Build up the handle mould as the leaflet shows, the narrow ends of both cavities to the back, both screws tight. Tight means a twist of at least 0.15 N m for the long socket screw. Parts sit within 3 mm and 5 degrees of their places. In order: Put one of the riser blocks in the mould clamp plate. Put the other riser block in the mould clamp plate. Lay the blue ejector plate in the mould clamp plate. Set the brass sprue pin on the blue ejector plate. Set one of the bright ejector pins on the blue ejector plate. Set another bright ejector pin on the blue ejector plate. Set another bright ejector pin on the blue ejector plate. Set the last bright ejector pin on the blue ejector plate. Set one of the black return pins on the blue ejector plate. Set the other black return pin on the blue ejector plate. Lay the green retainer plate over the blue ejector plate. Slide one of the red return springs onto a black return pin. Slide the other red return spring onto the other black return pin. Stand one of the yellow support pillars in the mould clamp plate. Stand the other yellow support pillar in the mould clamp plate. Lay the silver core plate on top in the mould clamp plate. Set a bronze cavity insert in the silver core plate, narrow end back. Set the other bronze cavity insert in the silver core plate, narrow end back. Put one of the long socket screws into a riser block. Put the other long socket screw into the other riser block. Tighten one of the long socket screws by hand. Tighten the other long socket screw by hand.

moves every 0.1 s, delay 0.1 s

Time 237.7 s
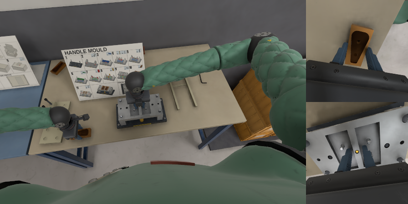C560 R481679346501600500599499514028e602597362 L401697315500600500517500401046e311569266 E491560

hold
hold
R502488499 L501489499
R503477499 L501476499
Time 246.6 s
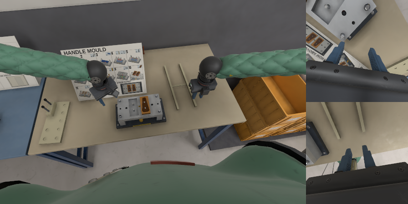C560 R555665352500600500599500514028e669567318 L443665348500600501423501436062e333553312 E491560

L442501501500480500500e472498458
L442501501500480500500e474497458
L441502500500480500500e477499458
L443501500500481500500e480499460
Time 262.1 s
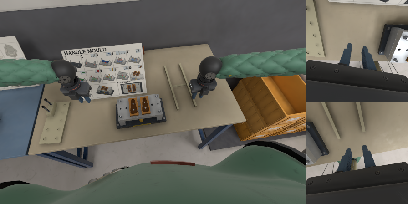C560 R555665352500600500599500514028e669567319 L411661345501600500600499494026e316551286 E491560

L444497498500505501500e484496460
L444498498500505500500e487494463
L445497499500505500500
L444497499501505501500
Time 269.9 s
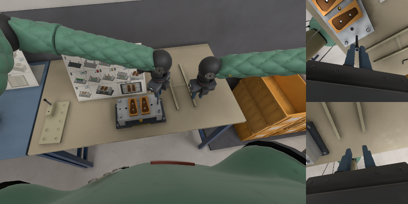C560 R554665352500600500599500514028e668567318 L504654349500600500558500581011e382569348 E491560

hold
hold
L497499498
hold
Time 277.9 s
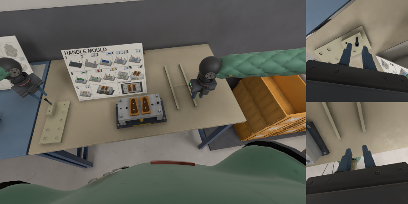C560 R555665353501600500599499514028e669567319 L352669356500600501559499581026e305554254 E491560

hold
L501503499
L501508499
L501512499e503501514
L501512499e504502516
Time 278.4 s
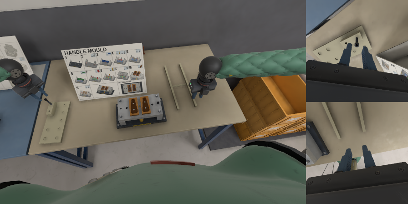C560 R555665353501600501599499514028e669567319 L352671356500600501559500581026e306554255 E491560

L501509499e503503512
L501506499
hold
hold
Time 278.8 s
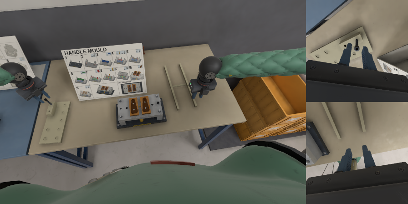C560 R555665353501600500599499514028e669567319 L352676356500600500559500581026e306555257 E491560

L501498498500500500473
hold
hold
hold
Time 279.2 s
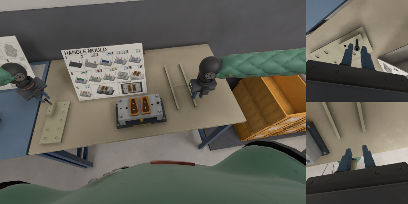C560 R555665353501600501599499514028e669567319 L352676356500600500559499581012e306555257 E491560

hold
hold
R495496498500496500500 L500488499
R488494498500492500500 L500476499
R479494498500487500500 L501459499
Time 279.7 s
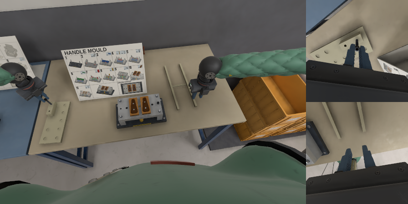C560 R554665353501600500599499517028e669567320 L352675356500600500559500581012e306555256 E491560

R472495497500483500500 L502448499
R468496497500480500500 L505442499e498486492
R468496497500480500500 L513446498499499500500
R469497497500480500500 L528459496499498501500
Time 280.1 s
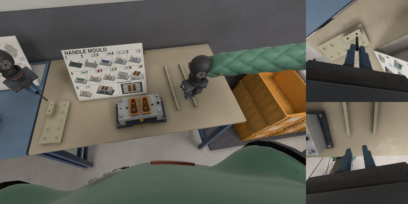C560 R543663352501600500592499539028e661569329 L353656356500600501559499581012e304550249 E491560

R469497497500480500500 L544474494500497500500
R469497497500480501500e470502529 L554487493500497500500e505497526
R469496498500481501500 L558495492500497500500e507498533
R469496498500481500500 L559498492500497500500e508499537
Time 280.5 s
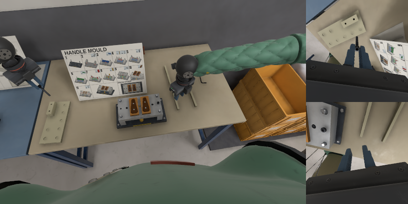C560 R530662351500600500577500564028e650571341 L368644354500600500555500583012e305548252 E491560

R468497496500480500500 L559499491500496500500e510500539
R468497496500480500500 L559498491500496499500
R469499497500481500500 L558498491500497499500
R472507497500482501500 L558498491500497500500
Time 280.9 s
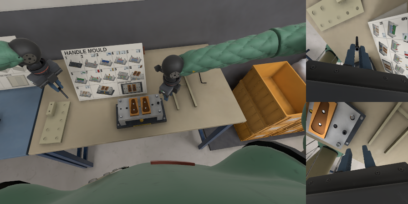C560 R516661350500600500556500583028e637572351 L393644350499600500551500586012e308547265 E491560

R475515497500484501500 L560499491500496500500e520503551
R485518498500490500500 L560499492500496500500e523501553
R494515499501496500500 L560498492500497500500e526504553
R500508499 L560498491500497500500e528507552
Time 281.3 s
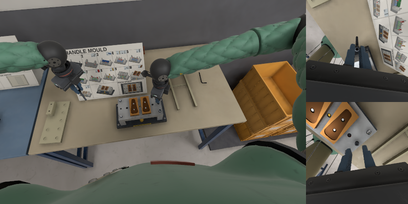C560 R506665350500600500537500593028e626575358 L414643348499600500547500588012e316548284 E491560

R502503498 L560498491500496499500e531509551
L558499492500496499500e535509551
L555504491500497500500e536513549
L546515493500498500500e534518542
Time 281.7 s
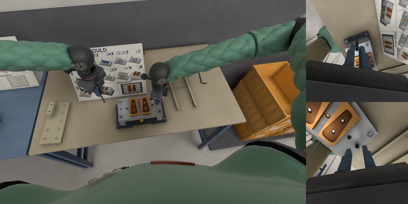C560 R505669349500600501536499593028e625577358 L441644344500600500542500591012e327551304 E491560

L532524495500498500500e526522529
L517525497e517519517
L506518498e509512508
L500509498
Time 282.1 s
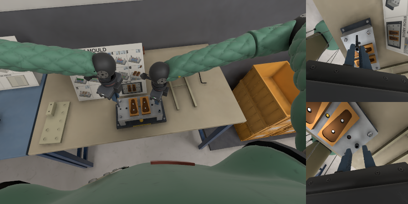C560 R505669349500600501536499593028e625576357 L455652342499600500539501592012e338558317 E491560

hold
hold
hold
hold
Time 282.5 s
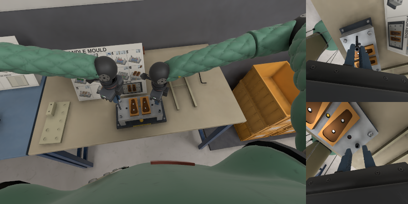C560 R505669349500600501536499593028e625576358 L456655342499600500539500592012e339560318 E491560

hold
hold
L499499499
hold
L500499499
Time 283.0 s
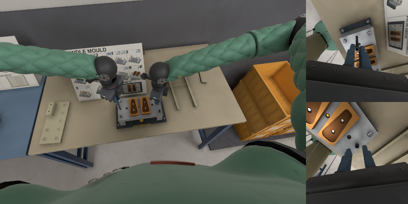C560 R505669349500600501536499593028e625576357 L455655342499600500539500592012e339560317 E491560

hold
hold
R500503499 L501502499
R500508499 L501506498
R500513499499500500500 L501508498
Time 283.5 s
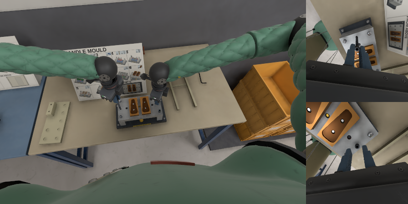C560 R505670349500600501536499593028e625577358 L455656342499600500539500592012e339560318 E491560

R500514499 L501509498
R500511499 L500511498
R500507499 L500512498
L500510498
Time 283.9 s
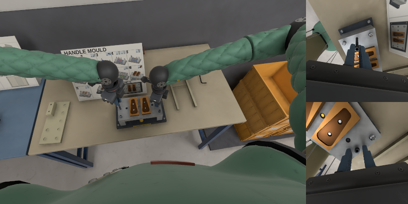C560 R505675349500600500536500593028e624580357 L455661341499600500539500592012e340563318 E491560

L500507499
hold
hold
hold
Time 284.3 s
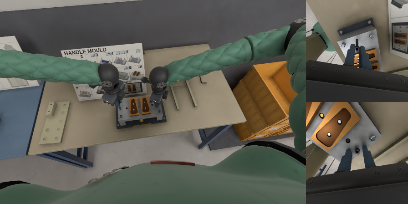C560 R505676349500600500536500593028e624580357 L456663342499600500539500592012e340565318 E491560

hold
L500504499e502502502
L500510499e502505502
L500517499e504508503
L501521499
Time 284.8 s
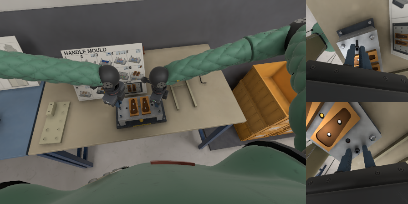C560 R505676349500600500536500593028e624580357 L455666342499600500539500592012e340566318 E491560

L501520499
L500516499
L500511498
L500507499
